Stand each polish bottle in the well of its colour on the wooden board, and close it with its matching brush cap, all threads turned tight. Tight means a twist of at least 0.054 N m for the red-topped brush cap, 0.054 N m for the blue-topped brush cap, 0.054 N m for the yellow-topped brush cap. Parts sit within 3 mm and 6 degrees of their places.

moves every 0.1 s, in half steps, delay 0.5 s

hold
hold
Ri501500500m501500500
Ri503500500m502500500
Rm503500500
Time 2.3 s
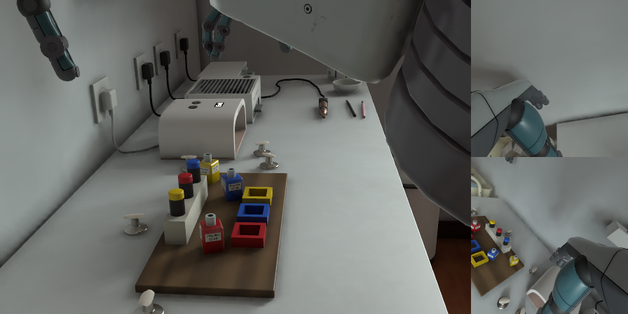C521 R512544517500600499402500478119t521486652i530630654m506630655e616411549 L445525382501600500597499523119t522514652i530370654m506370654e536510301

Ri503501500
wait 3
Ri500497501
R499502496500496500500t500503501i500494501m500496500e492496496
R497502490500492500500t500507501i500491501m500493500e484492490
R497504484500486500500t500510501i500490500m500490500e476488484
R496504482500484500500t500511501i500490500m500489500e497520522
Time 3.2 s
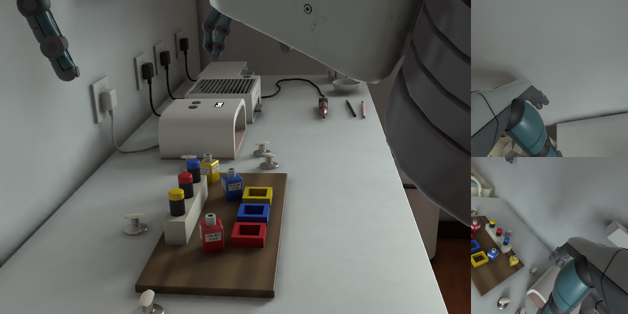C521 R512544517500600499402500478119t521486652i534630654m509630655e616411549 L445525382501600500597499523119t522514652i530370654m506370654e536510301

R493508477500480500500t500510500i500490500m500489500e525576580
R493510471498472501500t500511500i500490500m500489500e530616608
R492514463498462501500t500511500i500489500m500489500e514626603
R489514453498456501500t500511500i500489500m500489500e495626590
R486518444499452498500t500511500i500489500m500489500e472626578
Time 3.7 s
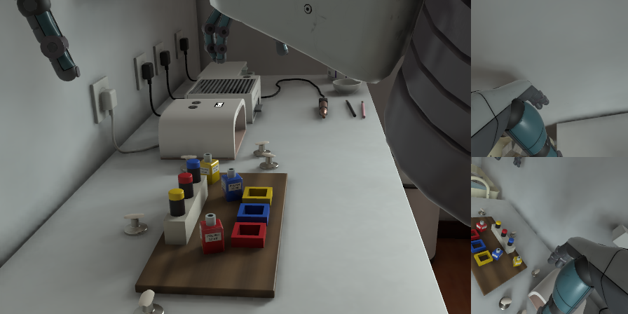C521 R512545514500600500405500469102t522497653i534617655m509620654e613411550 L445525382501600500597499523119t522514652i530370654m506370654e536510301

R485518440499448498500t500510500i500489500m500489500e454624567
R484520438498444501500t500509500i500489500m500489500e440620555
R485520440498444501500t500509500i500495500m500494500e430616543
R487524439498446501500t500508500i500496500m500495500
R485524440498446501500t500503500m500496500
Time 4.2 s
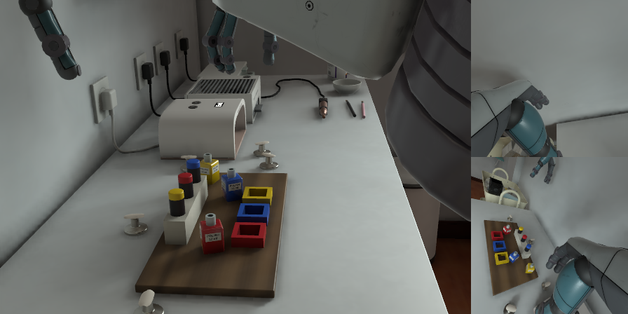C521 R509549502500600499421499438068t521513653i534600655m509603655e614443575 L445525382501600500597499523119t522514652i530370654m506370654e536510301

R485526440498446501500t500503500
R487526439498448501500t500504499i500497499m500498499
R488528441500448500500t500502500i500499500m500499500
R486530442500448500500
R486534443500450500500i500501500
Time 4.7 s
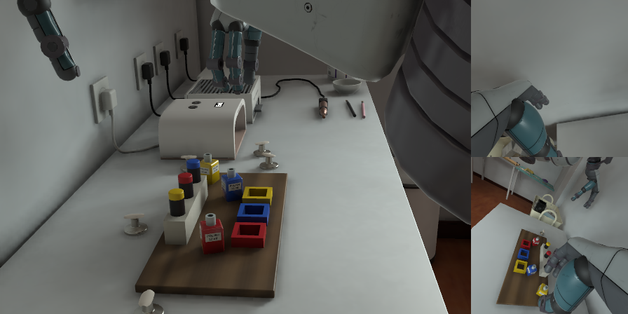C521 R506554486500600497462498407045t521525654i534590655m509591655e595474585 L445525382501600500597499523119t522514652i530370654m506370654e536510301

R488536449500456500500
R491534459500466500500e439586459
R493532471500474500500
R496528482501484502500
R499522492500492500500
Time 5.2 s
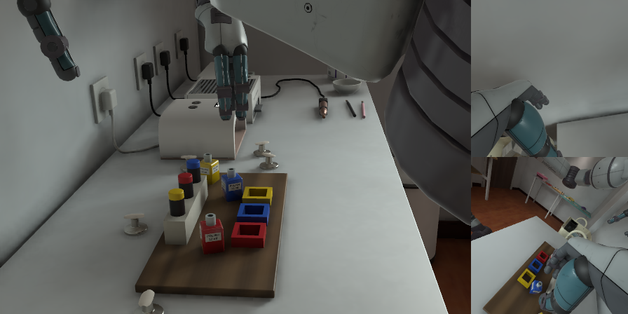C521 R502562470501600496511496401041t521527653i534589655m509589654e570513580 L445525382501600500597499523119t522514652i530370654m506370654e536510301

R501514497
R500506500
hold
hold
R499512498501498502500
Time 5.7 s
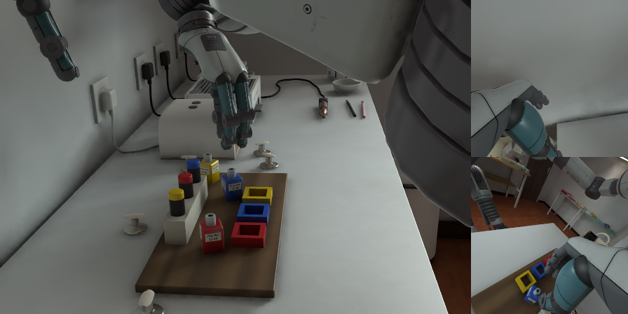C521 R501570462501600496532496405042t521527653i534589654m509589654e560529573 L445525382501600500597499523119t522514652i530370654m506370654e536510301

R501528497
R501546497
R501554497
R501556497502498499500
R500550500
R500540500
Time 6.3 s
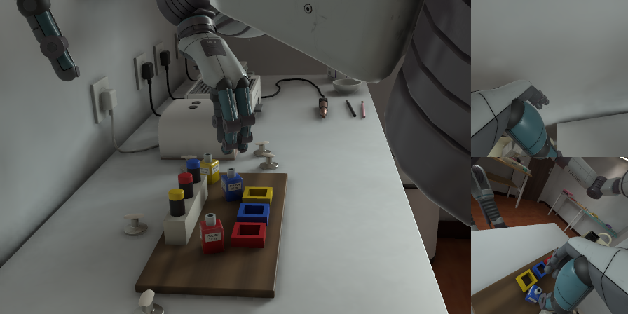C521 R501573462501600496533496406042t521527653i534589654m509589654e560530572 L445525382501600500597499523119t522514652i530370654m506370654e536510301

R500526500
R500514500
R500504500
hold
hold
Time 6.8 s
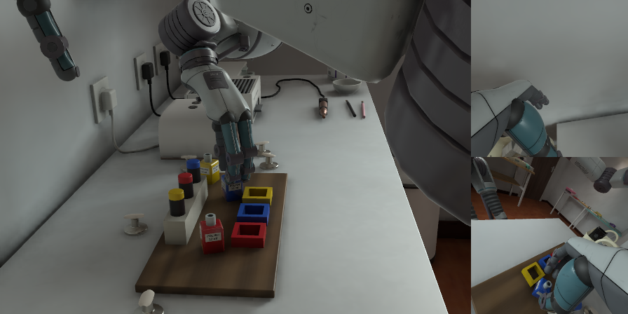C521 R501586462501600497533497406042t521527653i534589654m509589654e560535571 L445525382501600500597499523119t522514652i530370654m506370654e536510301

R500500500t500503500i500499500m500498500
Rt500506500i500496500m500495500
Ri500492500
Rt500505500i500496500m500495500
Rt500505500i500496500m500495500
Rt500502499i499500500m500499500
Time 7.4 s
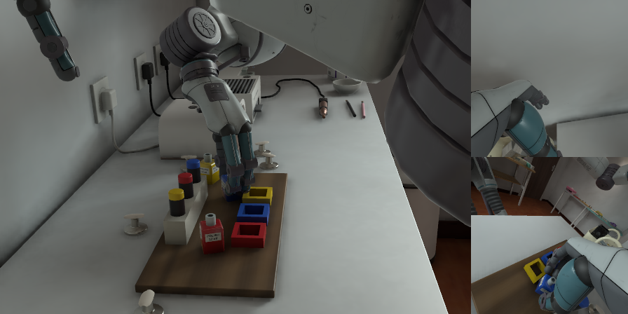C521 R501589462501600497533497406041t521527653i534589654m509589654e561535571 L445525382501600500597499523119t522514652i530370654m506370654e536510301

Rt500507498i499497499m500497499
R501498502t501513496i499494498m500495497
R500490500t501516496i499492498m500493497
R501478497500502500500
R505464488498508501500t501515496i500492498m500493498e500480506
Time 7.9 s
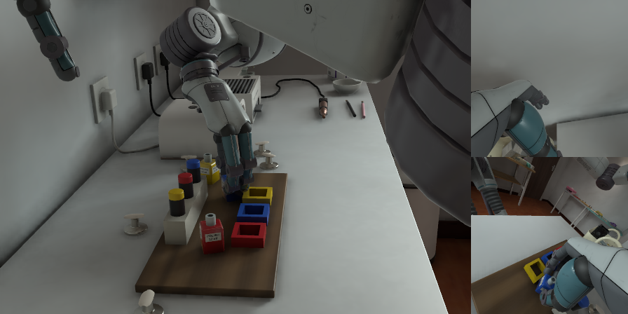C521 R501589462501600497533497406028t522534653i533583654m509582655e561535571 L445525382501600500597499523119t522514652i530370654m506370654e536510301

R511456476498516501500
R520458452500532500500
R530470430500546500500
R533492425498550501500
R528512430496544501500
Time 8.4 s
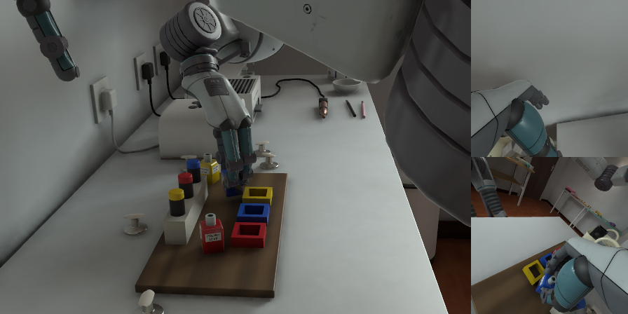C521 R501584461501600497531497405025t522536653i533582654m509581654e561533572 L445525382501600500597499523119t522514652i530370654m506370654e536510301

R520524452496530499500
R511526476498516501500
R504516492498506501500
R501506497
hold
